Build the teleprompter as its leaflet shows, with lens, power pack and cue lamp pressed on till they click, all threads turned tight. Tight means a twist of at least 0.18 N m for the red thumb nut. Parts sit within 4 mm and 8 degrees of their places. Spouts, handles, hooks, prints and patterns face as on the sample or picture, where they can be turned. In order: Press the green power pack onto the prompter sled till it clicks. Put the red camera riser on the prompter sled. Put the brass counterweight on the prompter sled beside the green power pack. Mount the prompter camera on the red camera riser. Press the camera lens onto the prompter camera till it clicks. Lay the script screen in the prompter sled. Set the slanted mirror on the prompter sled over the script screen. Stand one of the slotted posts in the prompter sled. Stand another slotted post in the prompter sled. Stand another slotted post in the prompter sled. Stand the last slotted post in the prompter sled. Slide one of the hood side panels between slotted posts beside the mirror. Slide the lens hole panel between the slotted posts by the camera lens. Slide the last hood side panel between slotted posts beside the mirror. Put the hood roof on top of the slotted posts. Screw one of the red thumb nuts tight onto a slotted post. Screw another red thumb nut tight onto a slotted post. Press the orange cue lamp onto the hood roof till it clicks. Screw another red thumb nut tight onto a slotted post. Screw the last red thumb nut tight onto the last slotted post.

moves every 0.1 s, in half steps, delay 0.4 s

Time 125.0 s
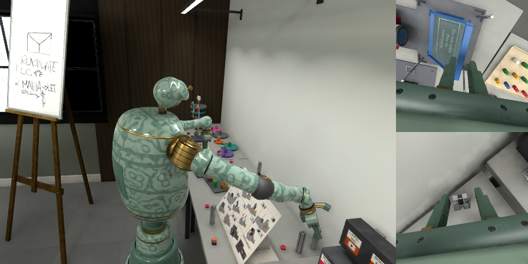C521 R650715482547587485471499404045e566638458 L521698677498600500466499594021e463640635

R500496500
R500478500
R498456500
R493432505
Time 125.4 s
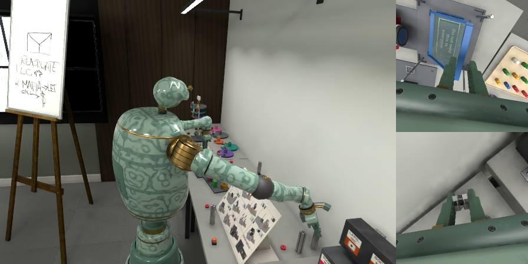C521 R650715482547587485471499404022e566638459 L521698677498600500466499594021e463640635

R484418516500498500500e509456458
R466420535500496500500e507456463
R448428551500496500500
R440434563500496500500
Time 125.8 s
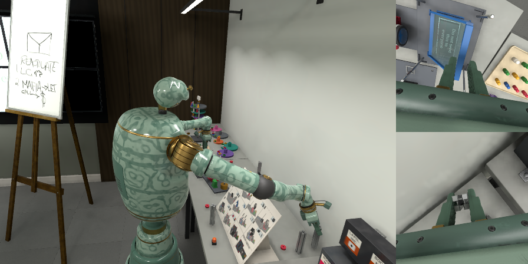C521 R650711482547587485471499404022e567636456 L521698677498600500466499594021e463640635

R436438567500494502500
R436438567500494502500
R435438569500494500500
R435438569500494500500
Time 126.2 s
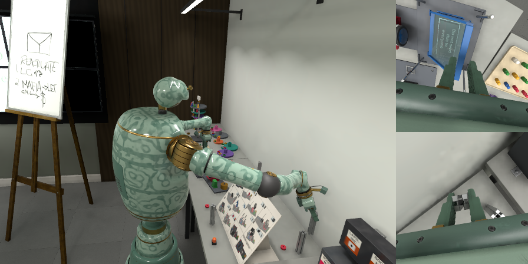C521 R642693491548586486474499404022e568626447 L521698677498600500466499594021e463640635

R437440569500494500500
R436440567500494502500e510468533
R435438569
R434438567500496500500
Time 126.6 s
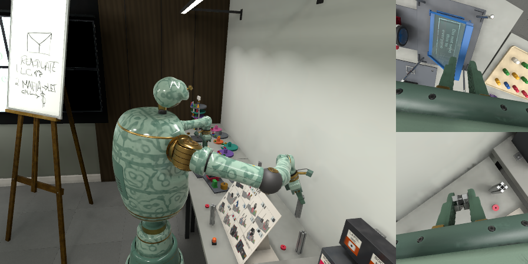C521 R631682503548587488477499403022e569623448 L521698677498600500466499594021e463640635

R435438569500494500500
R435438569500494500500
R435438569500494500500
R434440567500494500500
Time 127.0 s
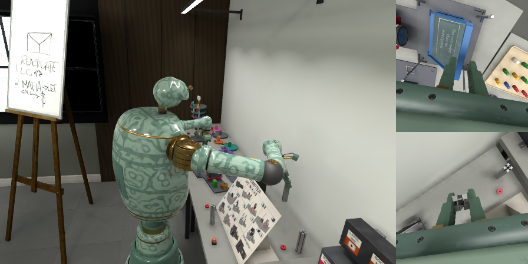C521 R616668519549587490481499402022e571615456 L521698677498600500466499594021e463640635

R436440567500494502500
R436438567500494502500
R436440567500494500500
R434444567500494500500
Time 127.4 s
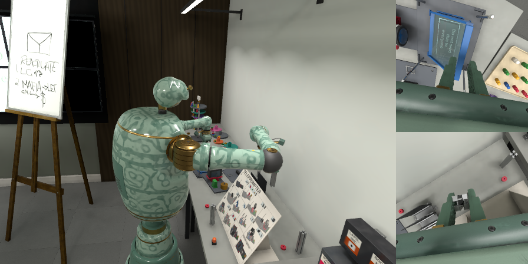C521 R604657531550586492485499401022e572609464 L521698677498600500466499594021e463640635

R433452570500494500500
R429466574500494500500
R429484574500494500500
R433518570500494500500
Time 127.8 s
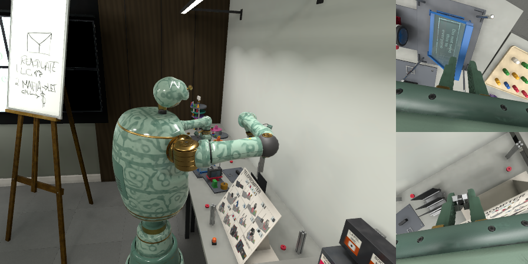C521 R591644546549587494490499401022e570599477 L521698677498600500466499594021e463640635

R440550561502494500500
R450576551502494500500
R459586542
R464586535500496500500
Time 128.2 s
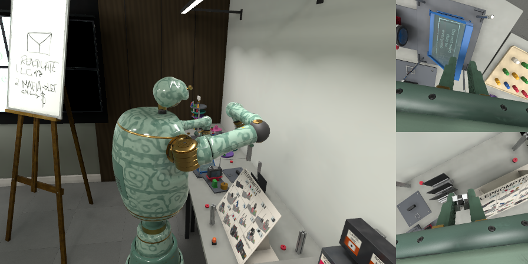C521 R577637561550587496494498400022e564591493 L521698677498600500466499594021e463640635

R468576531
R475560524
R482544517502498500500
R491522507
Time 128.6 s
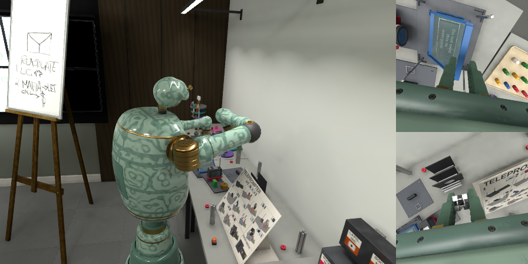C521 R565654574550587497497499400022e558602507 L521698677498600500466499594021e463640635

R496506503500498500500
hold
hold
hold
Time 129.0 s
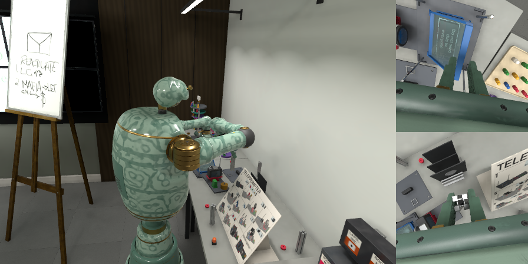C521 R560665579550587499499499400022e556608512 L521698677498600500466499594021e463640635

hold
R499500496
hold
hold
R500498498
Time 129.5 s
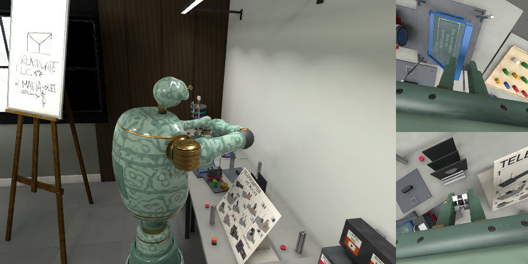C521 R560666579550587499499499400022e556608512 L521698677498600500466499594021e463640635

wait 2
B501503504
B502511516
B504523533
B506534550
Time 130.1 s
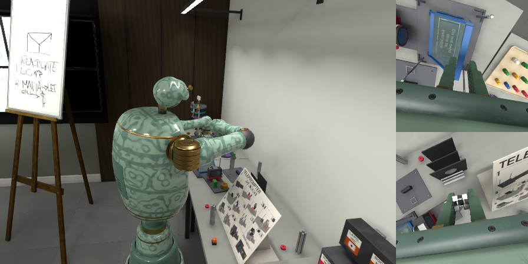C521 R560666578550587499499499400022e556608511 L521698677498600500466499594021e463640635

B508543562
B508547566
B508547567
B507543562
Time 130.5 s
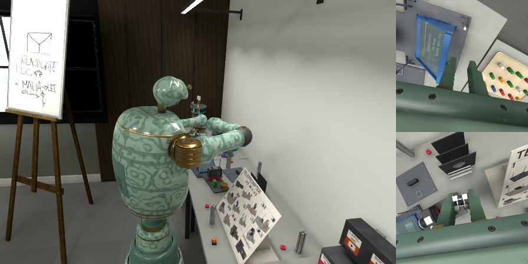C521 R554666590550587502506499400022e554608520 L508697686498600501460499592021e456640639

B506536553
B504526538
B503514521
hold
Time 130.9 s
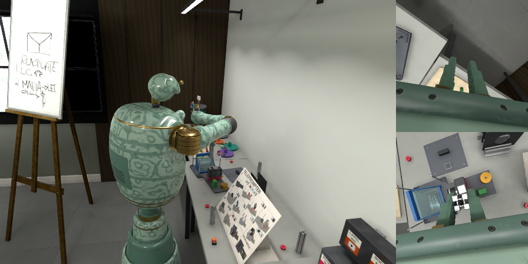C521 R529666628549587511525499403022e543608557 L465698713498600500443499582021e424640655

hold
hold
hold
hold
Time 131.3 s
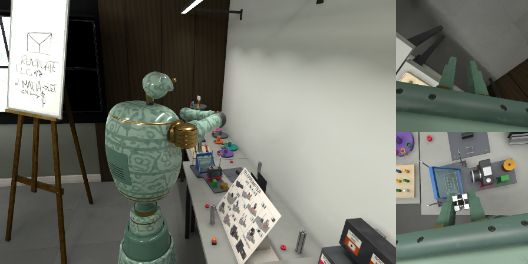C521 R513666644548586516534498406022e533608579 L442698722499600499435500576021e403640662

hold
hold
R502512498
R502526498502500500500
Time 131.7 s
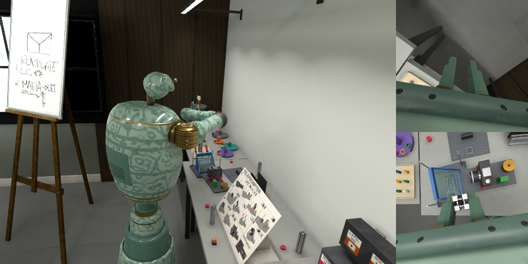C521 R514666643547587516534499406022e533608578 L443698722498600500435499576021e403640662

R502520498
R500506498
hold
R498498500
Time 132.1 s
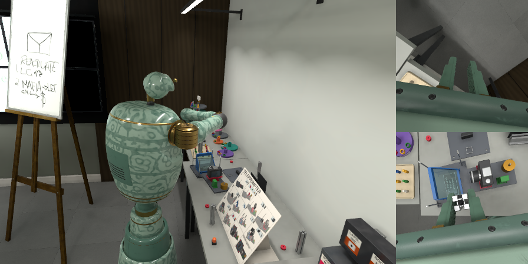C521 R515668643547587516534499406022e533609578 L443698722498600500435499576021e403640662

R498502500
R498524502
R498544502498502500500
R498538502
R498520500
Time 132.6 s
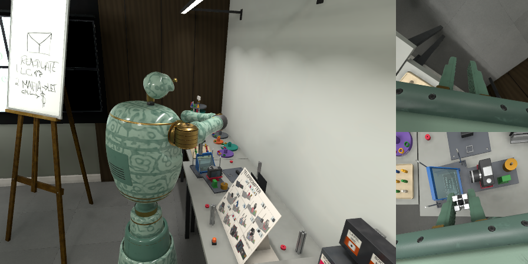C521 R515670643547587517534500406022e534611578 L443698722498600500435499576021e403640662

R498508498
R500506498
R500506498
R500506498
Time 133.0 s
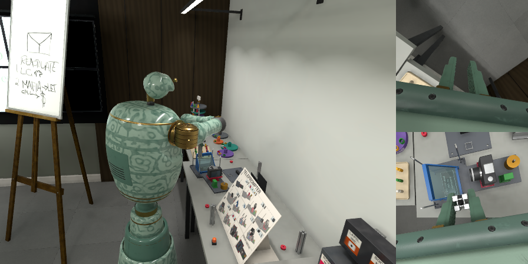C521 R514677643547587515533499406022e532616579 L443698722498600500435499576021e403640662

R498504498
hold
hold
hold
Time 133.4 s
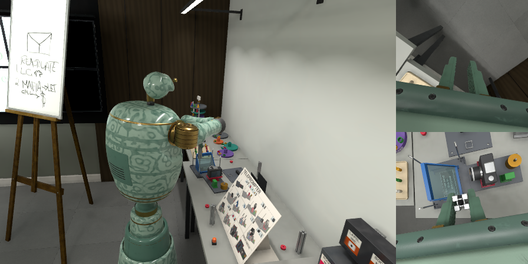C521 R515679643547587515533499406022e532617579 L443698722498600500435499576021e403640662

R500498500
R500500500
R500516500
R498538500
R498558498
R498570498
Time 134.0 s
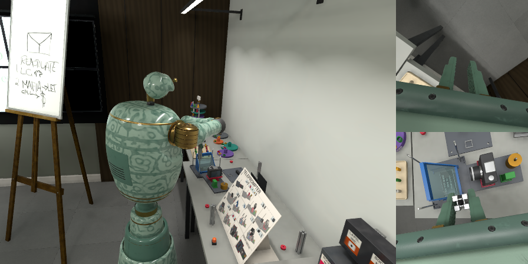C521 R515679643547587515533499406022e532617579 L443698722498600500435499576021e403640662

R500576498
R500574500
R498566498
R498556498
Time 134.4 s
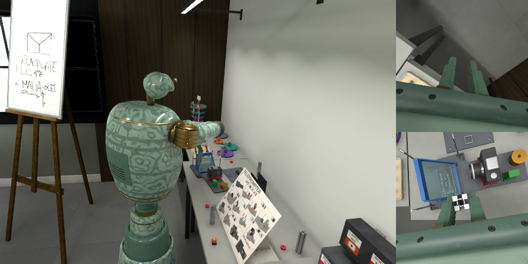C521 R514689643548587515533498406022e531622579 L443698722498600500435499576021e403640662

R498542500
R498530500
R500518500
R500512500
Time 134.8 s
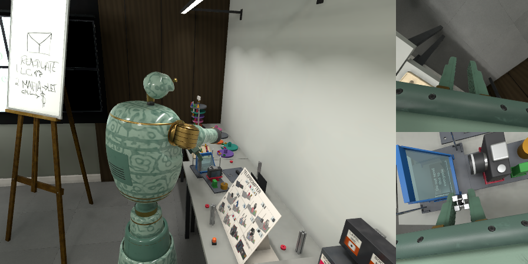C521 R514704643548587515533498406022e527632578 L443698722498600500435499576021e403640662

R498510500
R498508500
hold
hold
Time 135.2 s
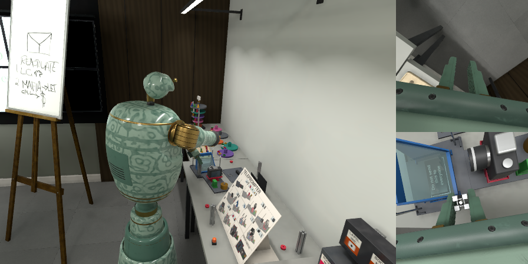C521 R515710643547587515533499406022e524636578 L443698722498600500435499576021e403640662

R500500500
hold
R498500500500500500510
hold
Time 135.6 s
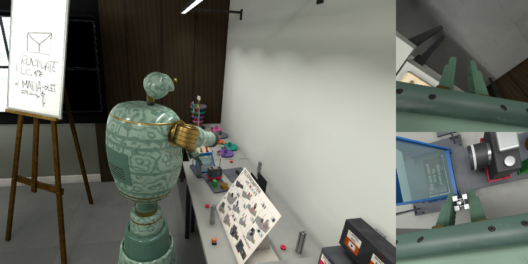C521 R515712643547587515533499406022e524637577 L443698722498600500435499576021e403640662

R500496498
R500480498
R500460498
R500440500
R502424498
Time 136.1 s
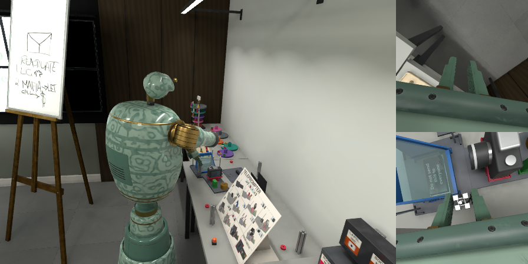C521 R514712643547587515533499406032e524637578 L443698722498600500435499576021e403640662

R512414490
R523412479
R541422464500500500500
R556434453e566448463
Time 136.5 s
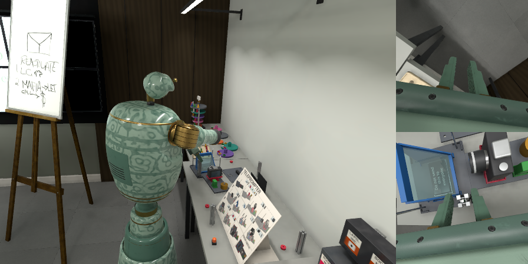C521 R514702643547587516533499406032e527633578 L443698722498600500435499576021e403640662

R563444448
R563446446
R564448444
R564446444
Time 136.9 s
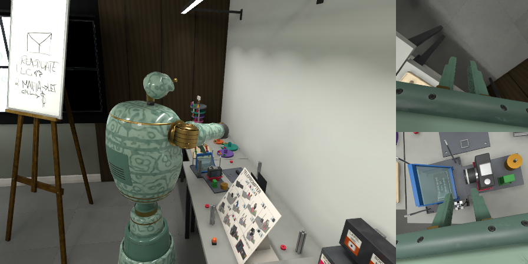C521 R520685638547587516534499406032e536623575 L443698722498600499435499576021e403640662

R561450448
R553456454
R541466464
R530476474
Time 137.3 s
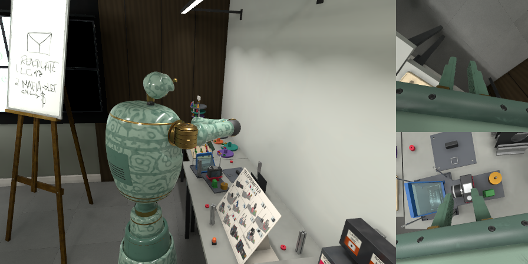C521 R534674627547587516534500406032e550614564 L443698722498600499435499576021e403640662

R518486485
hold
hold
hold
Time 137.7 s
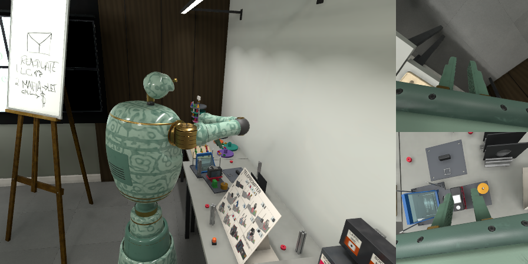C521 R544666618547587516533499406032e559608552 L443698722498600500435499576021e403640662

hold
hold
R498500500
hold
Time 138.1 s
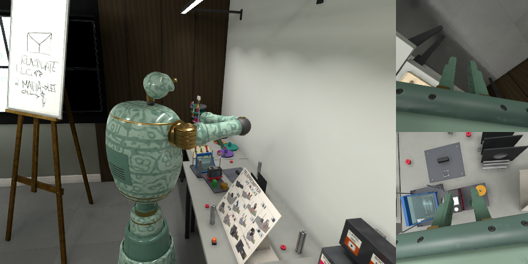C521 R545665617547587516533499406032e560607550 L443698722498600500435499576021e403640662

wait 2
B499497496
B497489484
B494477467
B491466451
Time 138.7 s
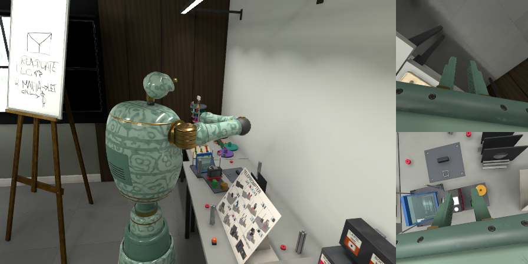C521 R545665617547587516533499406032e560607550 L443698722498600500435499576021e403640662

B488458439
B486454433
B486454433
B488457438
